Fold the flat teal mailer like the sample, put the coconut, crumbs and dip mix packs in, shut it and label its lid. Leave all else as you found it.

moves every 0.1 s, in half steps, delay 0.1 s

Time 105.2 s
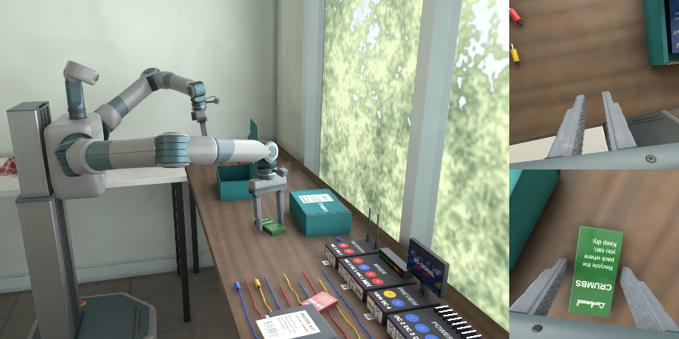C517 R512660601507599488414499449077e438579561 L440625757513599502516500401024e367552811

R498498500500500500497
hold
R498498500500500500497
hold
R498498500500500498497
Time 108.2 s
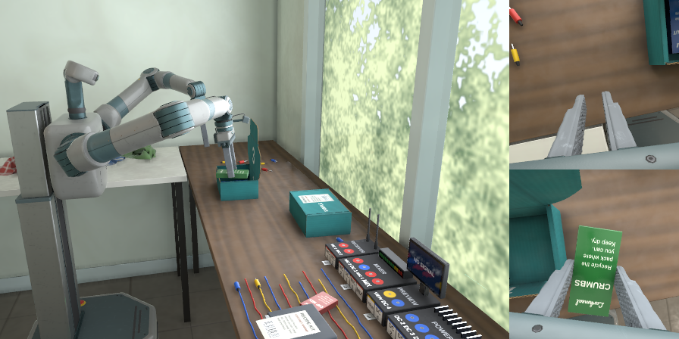C517 R476628658514599498494499400057e438558579 L440625757513599503516500401024e367551811

R488502668502464500500
R490502621502476500500
R494500566
R497498521502496500500
hold
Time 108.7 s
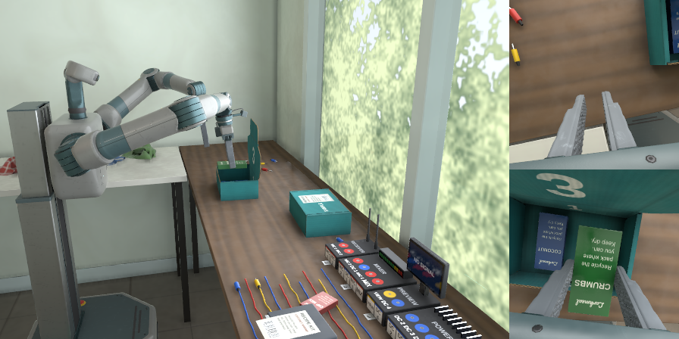C517 R474629688513599501516499401057e443559604 L440625757513599502516500401024e367552811

hold
hold
hold
hold
R499498494
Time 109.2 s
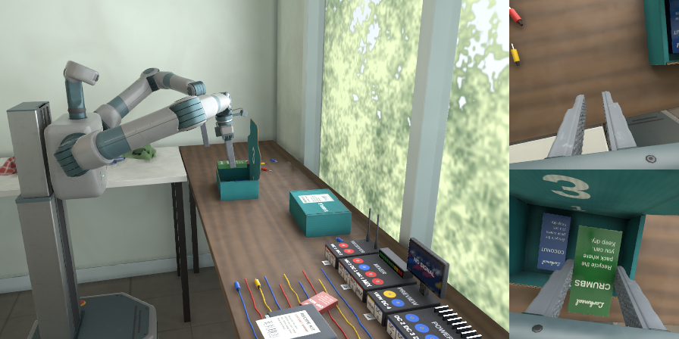C517 R474629688513599502516500401057e444559604 L440625757513599502516500401024e367552811

hold
hold
hold
hold
R518540501
R533584505
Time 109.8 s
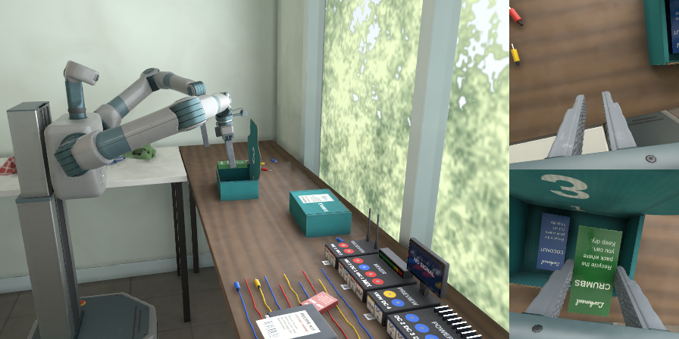C517 R474629688513599502516500401057e444559604 L440625757513599502516500401024e367552811

R533622503
R520634501e522572513
R506622499e517564507
R498600498
R496562499502500498500
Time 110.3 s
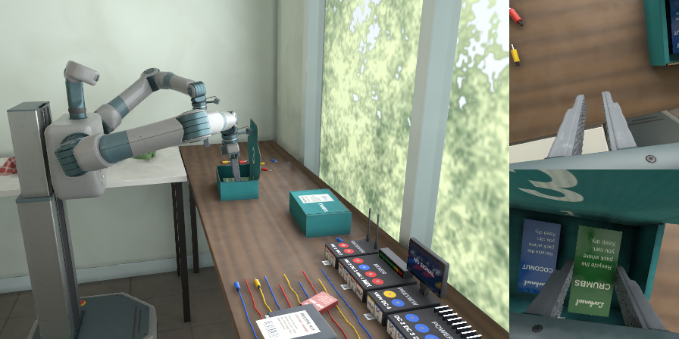C517 R480650688513599502516500401057e448571606 L441625757513599502516500401024e367552811

R498530498502500498512
hold
hold
hold
R498492498
R498456498
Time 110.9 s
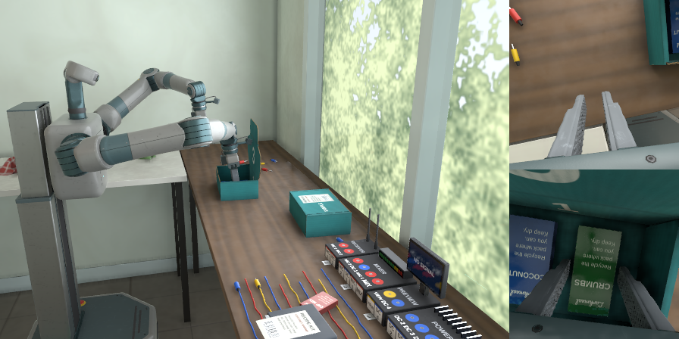C517 R479659689514599503516500401069e449575606 L440625757513599502516500401024e367552811

R498412498
R498378498
R499366492
R507378467498504498500
R518396432497510494500e479444455
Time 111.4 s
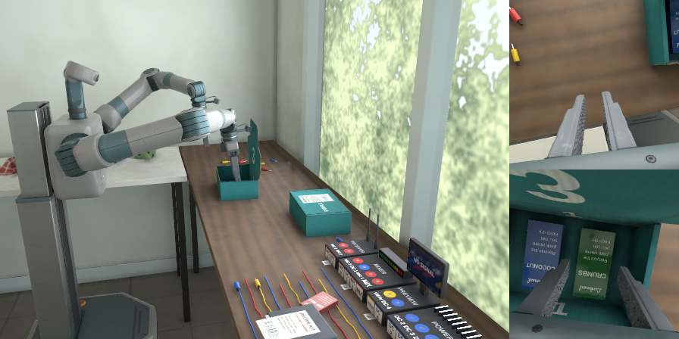C517 R479642688514599503516500401069e446567605 L440625757513599502516500401024e367552811

R531430388496516490500e478458420
R540458354496522488540e476474394
R545482333494524487540e473490379
R548492327494526487540e471500381
R548496325494526485500e468504384
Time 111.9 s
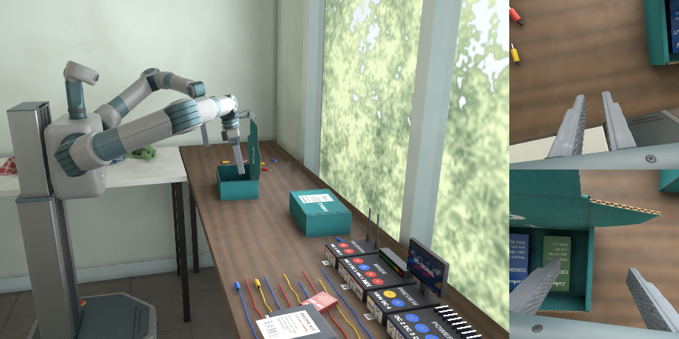C517 R485628667520598498505497400109e441559588 L440625757513599502516500401024e367552811

R548498325494526485500
R546500325494526485500
R548500325494526485500
R548502325494526485500e457520403
R548502325494526485500e456520410
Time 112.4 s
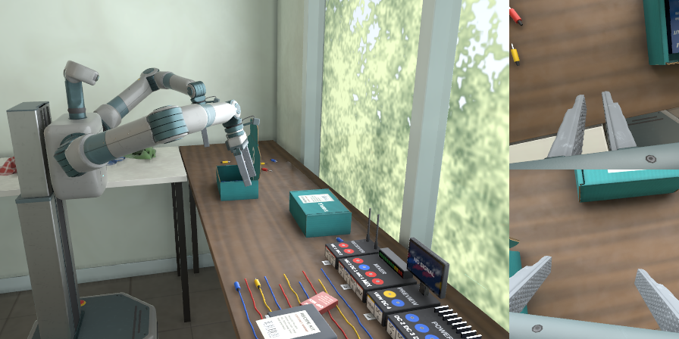C517 R496628631530595490486494401120e433561564 L440625757513599502516500401024e367552811

R546502325494528485500
R546502325494528485500
R546502325494526485500
R546502325494526485500e458526436
R546504325492526485500
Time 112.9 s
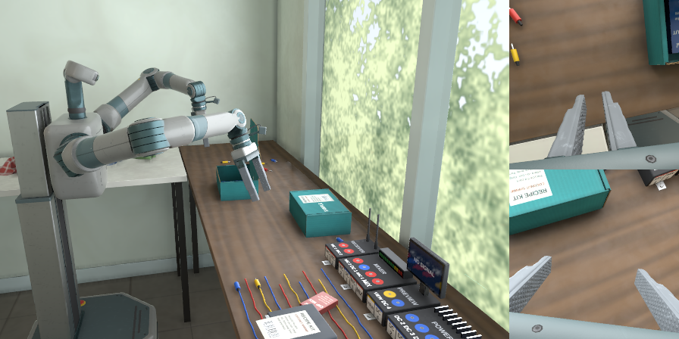C517 R506629595536591480467493406120e424566545 L440625757513599502516500401024e367552811

R546502325491526483500
R546502325493526483500
R544502325493526483500
R544502325494526485500e477526469
R544502325494526485500e484522478
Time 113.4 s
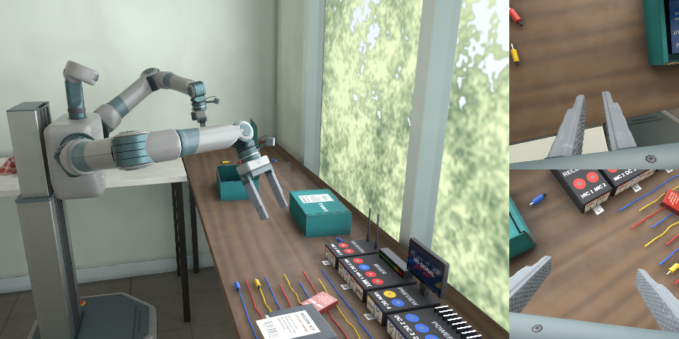C517 R515630559541586469450493414120e415572534 L440625757513599502516500401024e367552811

R544500325493526483500e492520485
R544500325493526483500e499520492
R544500325493526483500
R544498327491526483500
R544500327491526483500
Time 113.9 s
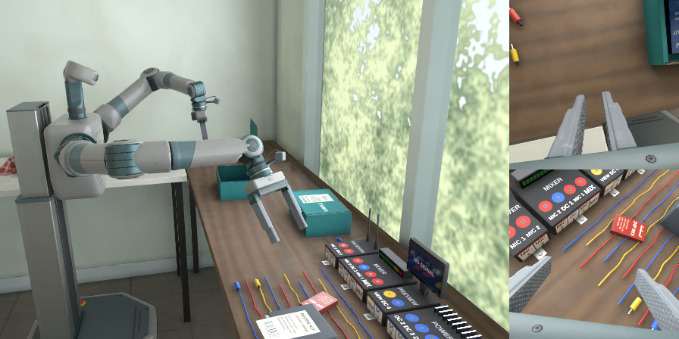C517 R524631523543580459434496425120e412576530 L440625757513599503516500401024e367552811

R542498338492526485500
R531496384494518489500
R517496437
R505494481
hold
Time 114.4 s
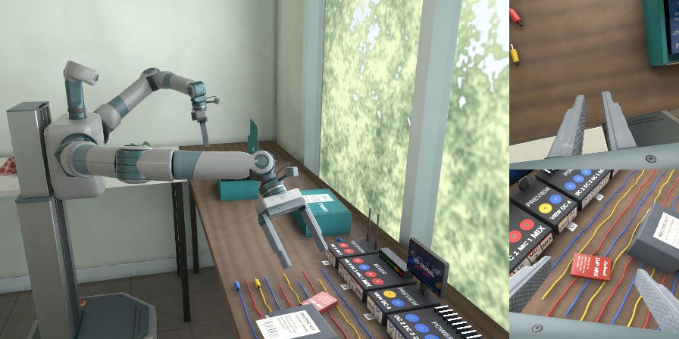C517 R532632494542575449423499436120e418580534 L441625757513599503516500401024e367552811

hold
hold
hold
hold
R497496507
hold
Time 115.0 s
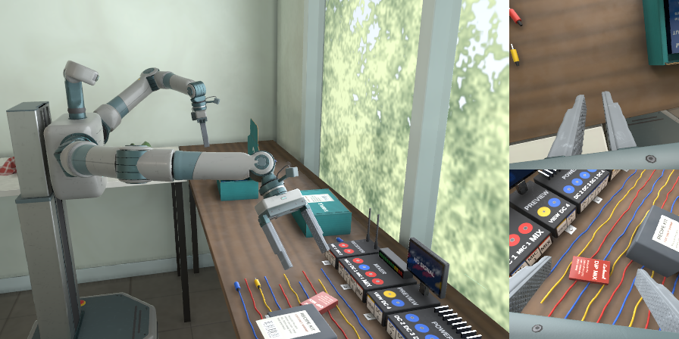C517 R532632493543574449423500436120e418580534 L440625757513599503516500401024e367552811

hold
hold
R510520486500502498497
R524546472
R533568463500502498497
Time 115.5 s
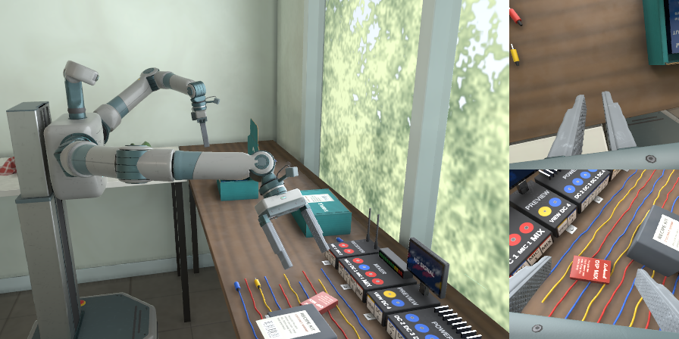C517 R532632493543574448423500436117e418581534 L440625757513599503516500401024e367552811

R536578460
R527582467
R519584477
R508578489
R503566493500500500497
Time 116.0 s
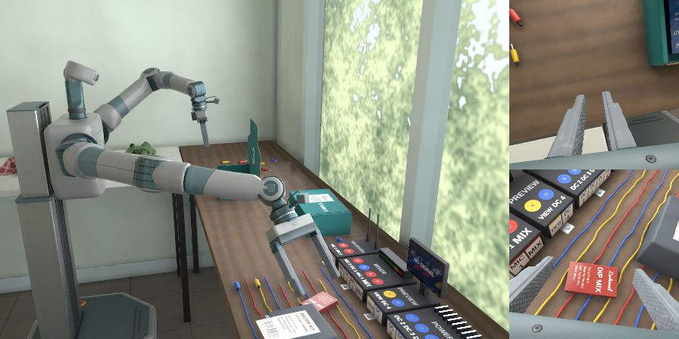C517 R539649486543574448423500437114e428591543 L441625757513599503516500401024e367552811

R500542500
R496520501500500500497
hold
R495496505500500498497
hold
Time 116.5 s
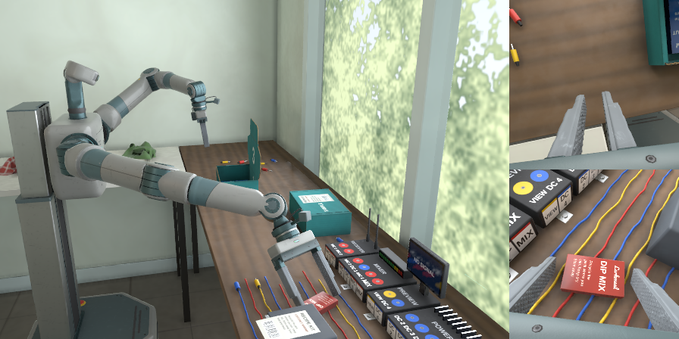C517 R540658485542574448423500437108e430597546 L441625757513599503516500401024e367552811

R496496503500500500497
R496496501
R496496503500500500497
hold
R494494503500500500497
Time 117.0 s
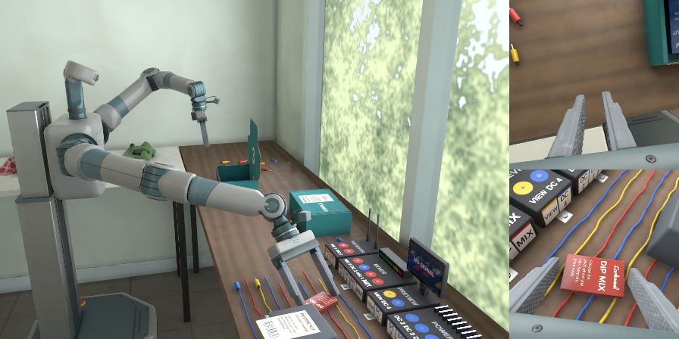C517 R540658485543574448423500437099e430597546 L440625757513599503516500401024e367552811

hold
R496496503500500500497
R496496503
R496496503500500500497
hold
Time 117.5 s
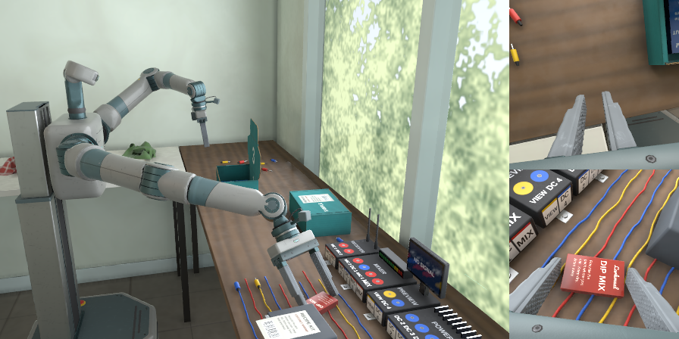C517 R540658485543574448423500437093e430597546 L440625757513599503516500401024e367552811

R496496503500500500497
hold
R496496503500500498497
hold
R494496503500500500497
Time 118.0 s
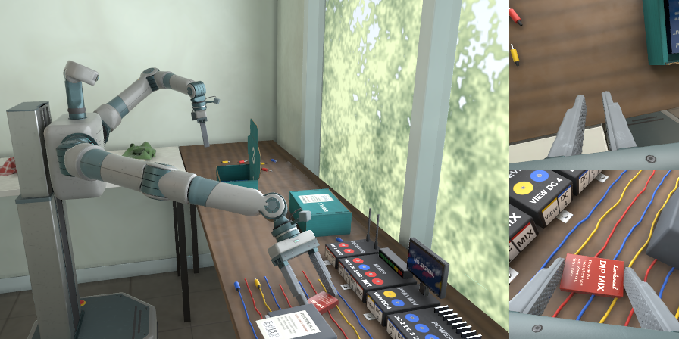C517 R540658485543574449423500437085e430597546 L440625757513599503516500401024e367552811

hold
R496492503
R496472503
R496444503
R494400503
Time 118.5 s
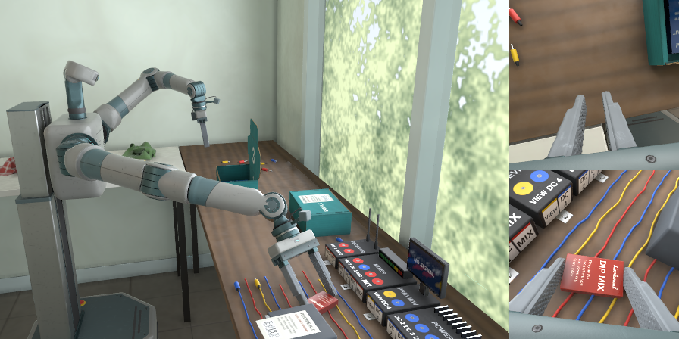C517 R540657485542575449423500437083e430597547 L441625757513599503516500401024e367552811

R491370507
R487382530500496498500
R478416554498492498500e456438452
R473450573498490500500
R467466590500488500500
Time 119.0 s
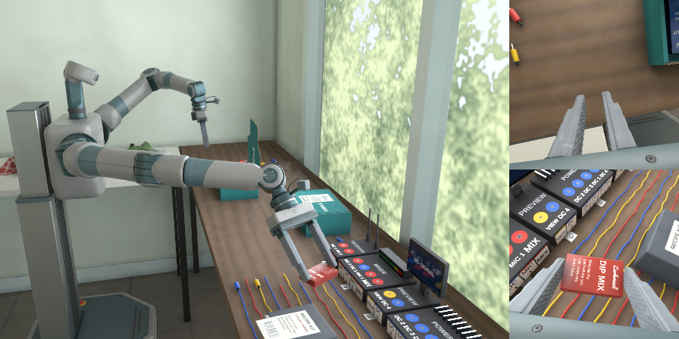C517 R539637489544574449424500435083e426585541 L440625757513599503516500401024e367552811

R461472615500484500500
R453476641502480500500
R448476658502478500500
R447480664502478500500
R447484664500478500500e475484484
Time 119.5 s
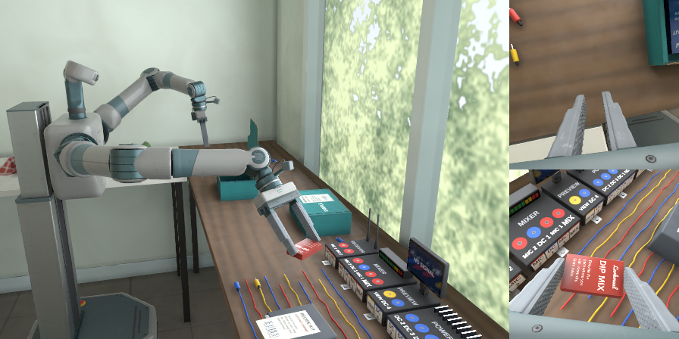C517 R531631512549574454432500427083e413579530 L440625757513599503516500401024e367552811

R447488664500476502500e487482494
R445490666500476502500e496484501
R445492666502476502500e503482508
R445490666502476502500
R445492666500476502500
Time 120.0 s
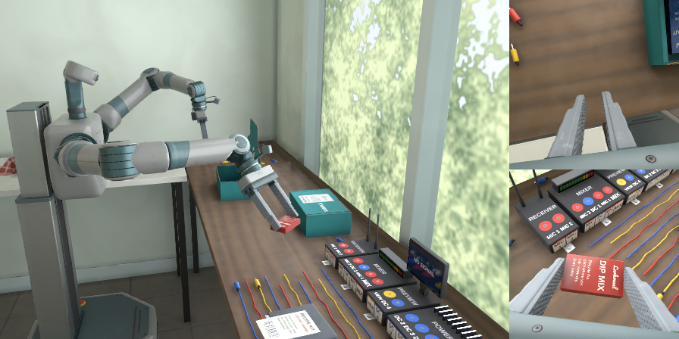C517 R521629545556574462444500417083e409576528 L440625757513599503516500401024e367552811

R445492668500476502500
R445496668500478502500
R445498666502478502500e540472546
R445498666502476500500e543466554
R445498666500476500500e548468561
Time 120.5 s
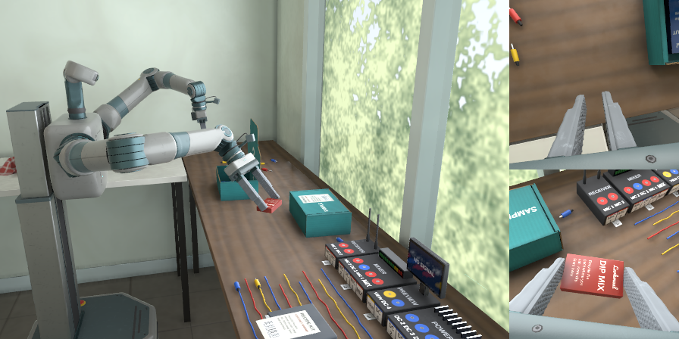C517 R511628579561574472458500409083e414572533 L440625757513599503516500401024e367552811

R445498666500476500500e553470571
R445498664500476502500e557472580
R445498664500476502500e556470584
R445496664502476502500e555470593
R445498664502476500500e554470601
